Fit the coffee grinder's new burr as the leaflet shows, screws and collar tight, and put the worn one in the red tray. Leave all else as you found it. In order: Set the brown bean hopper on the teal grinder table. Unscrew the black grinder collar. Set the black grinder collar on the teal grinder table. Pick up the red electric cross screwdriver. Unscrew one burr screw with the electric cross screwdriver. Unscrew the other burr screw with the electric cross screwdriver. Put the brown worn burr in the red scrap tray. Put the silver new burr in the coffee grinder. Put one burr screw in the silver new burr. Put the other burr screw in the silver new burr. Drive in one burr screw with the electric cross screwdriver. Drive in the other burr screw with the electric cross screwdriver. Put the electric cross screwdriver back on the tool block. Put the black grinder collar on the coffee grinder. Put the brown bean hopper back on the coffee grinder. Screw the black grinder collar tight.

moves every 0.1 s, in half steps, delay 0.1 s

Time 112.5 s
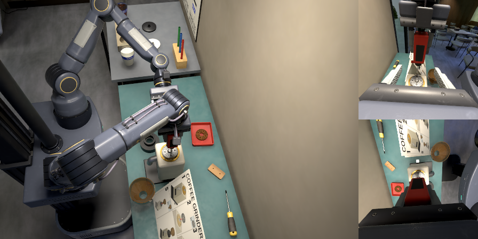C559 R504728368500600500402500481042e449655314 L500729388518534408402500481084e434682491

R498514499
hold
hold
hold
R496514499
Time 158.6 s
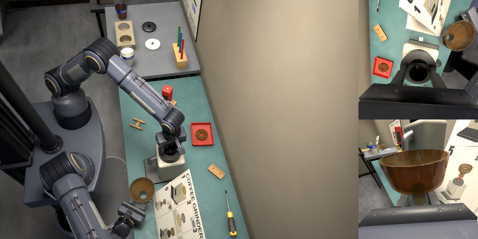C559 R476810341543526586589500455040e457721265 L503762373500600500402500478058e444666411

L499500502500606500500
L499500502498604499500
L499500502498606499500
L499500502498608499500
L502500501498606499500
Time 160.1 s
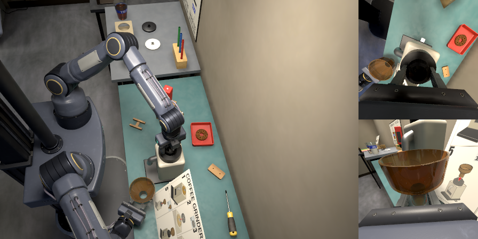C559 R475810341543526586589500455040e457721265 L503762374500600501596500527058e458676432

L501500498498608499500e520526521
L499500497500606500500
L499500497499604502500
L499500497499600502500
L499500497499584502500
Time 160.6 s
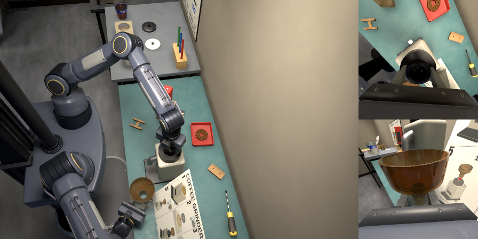C559 R475810341543526586589500455040e457721265 L503762374501600501576500435058e462682437

L498500499499564502500
L498500499499554502500
L498500499499552502500
L498500499499552502500e510520506
L498500499499550502500
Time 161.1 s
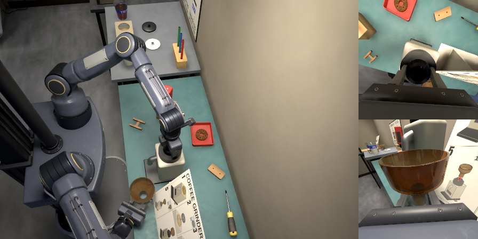C559 R475810341543526586589500455040e457721265 L503762374501600500536500407058e463684439

L498500499500550500500
L498500499500552500500
L498500499500552500500
L498500499500550500500
L497500501500552500500
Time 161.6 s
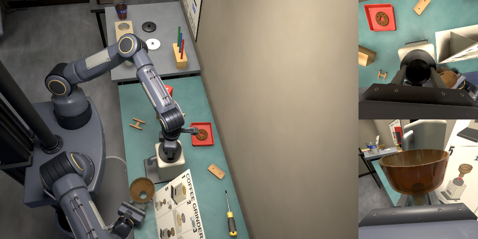C559 R475810341543526586589500455040e457721265 L503762373500600500485500401058e465688441

L497500501500554500500
L497500501500552500500e509516504
L497500501500552500500
L497500501500540500500
L497500501500528500500
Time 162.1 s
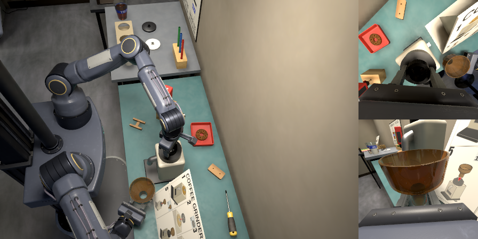C559 R475810341543526586589500455040e457721265 L503762373500600500446500416057e466690442

L497498501500498500500
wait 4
L497498501500498500517
hold
hold
hold
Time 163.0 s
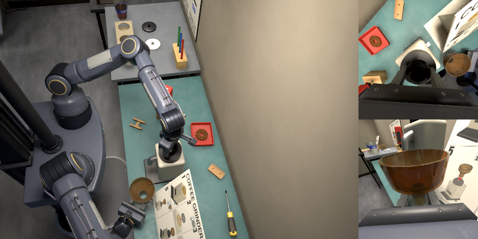C559 R476810341543526586589500455040e457721265 L503762373500600500446500416057e466690441

hold
hold
L497494503
L497468503498496499500
L497444501499488497500
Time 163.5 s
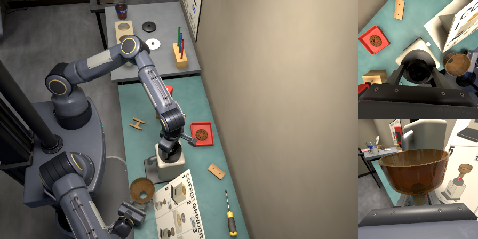C559 R476810341543526586589500455040e457721265 L503760373500600500448500415074e466689442

L499440502499462493500
L501452503496436490500
L500472504496420488500e480468501
L498490510499414487500
L494498519501416487500
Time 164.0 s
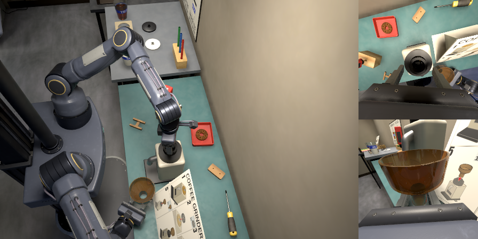C559 R475810341543526586589500455040e457721265 L503750374508600500496500400074e461681442

L489498528503416486500
R497492501 L485498537505414487500
R499482502 L483498543507414488500
R504454501 L479498547508414490500e480478490
R510426502500498500500 L475498550510412491500e484482491
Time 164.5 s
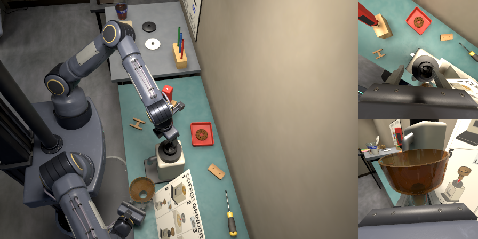C559 R476805341543526586589500455040e457716266 L500750384515598516574500433074e453670439

R520406504 L473498556512414492500
R527400502501496498500 L471496555513416494500
R532396502501496498500 L469498556514414497500
R531396504500496500500 L469498555513414499500
R531396508502496501500 L467498556513414501500
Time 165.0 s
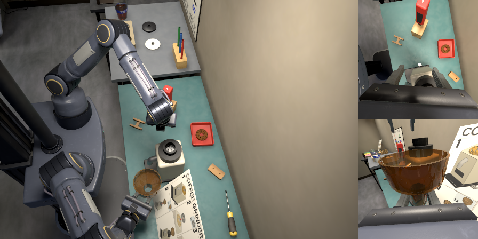C559 R483782341541526587591500458040e455693272 L493749397500594533600500500074e450667437

R532396513503496499500 L465498555513414505500
R533398520501496498500 L464498552512414507500
R535404531501496498500 L465496550511414509500
R536410549501496498500 L465496550511414511500e501506530
R536422566500494500500 L466498547509414510500e500504539
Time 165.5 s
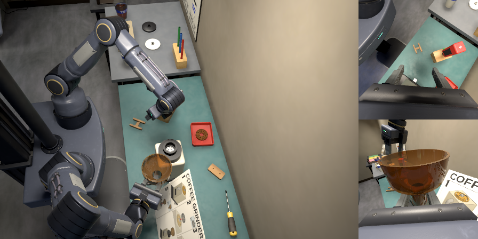C559 R493753348537526589592500462040e443665289 L484749412464589529563501577074e449667442

R534440583500494500500 L467498545506414511500
R530458592501496498500 L468496543504416512500
R528472596503496499500 L470498542503416514500
R525482592500496500500 L471498540500414515500
R517506565 L474496539497414514500
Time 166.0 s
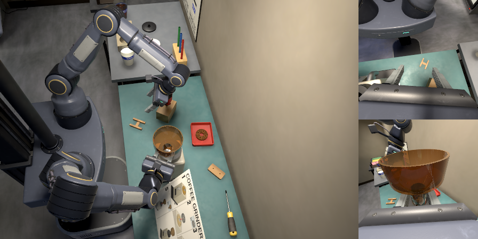C559 R501742370533525591594500466040e445661296 L477749422444583497495500600074e446666452

R508524533500498500500 L476496538495416513500
R501522513 L479496535493414512500
R499510504 L483496532491414511500
L486496529490416509500
L491496529488416508500
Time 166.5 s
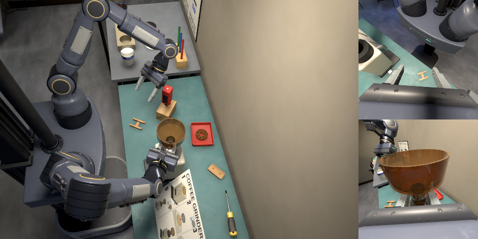C559 R503746377531526591595501468040e452664297 L472748432457575449424501565074e433661466

L496496526487418506500
L499498523488416504500
L503496520487414501500
L505496519486414498500
L508496516486416497500
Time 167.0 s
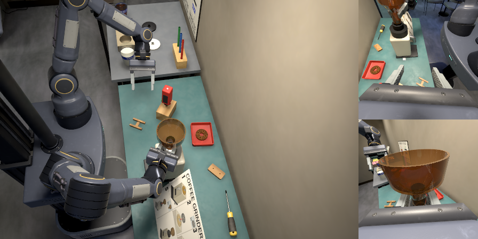C559 R503746377531526591595501468040e452665297 L472747439514564425402501482074e410654472

L510496513486422497500
L509496510489432496500
L506496507493448495500
L503498503497472497500
hold
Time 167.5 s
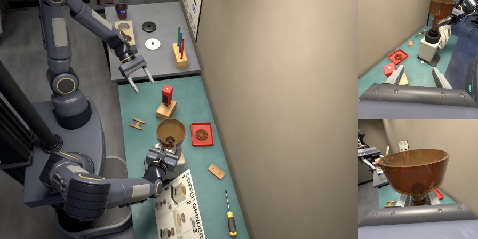C559 R503746377531526591595501467040e452665297 L474747441554557438424500435074e398650469

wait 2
R498498499
hold
R499498497 L499498497
hold
R499498497
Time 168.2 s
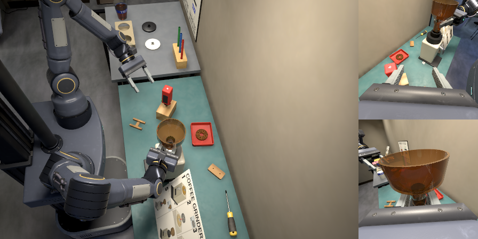C559 R504746376531526591595501467040e452665297 L474747441554557438425500434074e397650468

hold
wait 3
R496500499
R496504499
R498508499
R498508499
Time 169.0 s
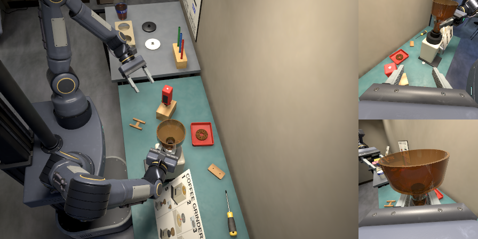C559 R503747376531526591595501467040e453665296 L474747441554557438425500434074e397650468

R498510499
R497510501
R497510501
R498510499
R498510499
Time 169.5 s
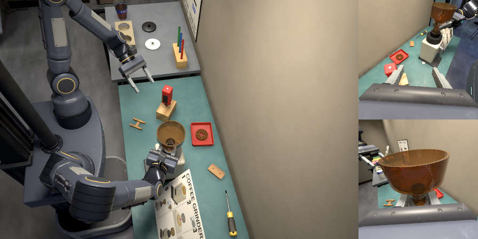C559 R503750376531526591595501467040e455667296 L474747441554557438425500434074e397650468

R498510499
R498510499
R498510499
R497508501
R497510501
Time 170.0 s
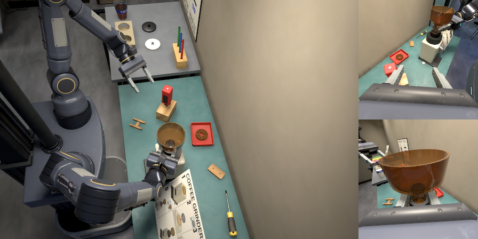C559 R503753376531526591595501467040e458670295 L474747441554557438425500434074e397650468

R498508499
hold
R498498499
hold
hold
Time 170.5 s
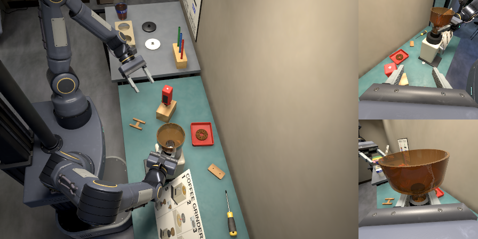C559 R503754376531526591595500467040e458671295 L474747441554557438425500434074e397650468

hold
hold
hold
R498498499500500500536
hold
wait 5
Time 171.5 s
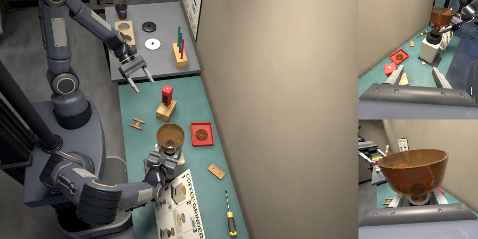C559 R503754376531526591595501467070e458670295 L474747441554557438425500434074e397650468

R498500499
R495496491
R489490470
R479482446
R472476426
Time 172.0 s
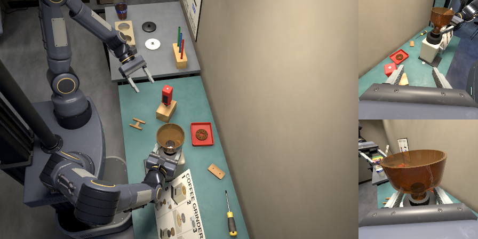C559 R503753373531526591595500467076e456669294 L474747441554557438425500434074e397650468

R467472416501500498500
R470468415
R471464422500500500500
R477470439
R483478461
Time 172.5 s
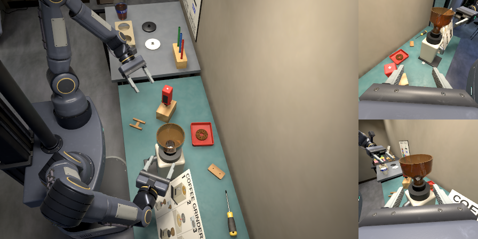C559 R494744350532526591594500467076e439659293 L474747441554557438425500434074e397650468

R492490482
hold
hold
hold
hold
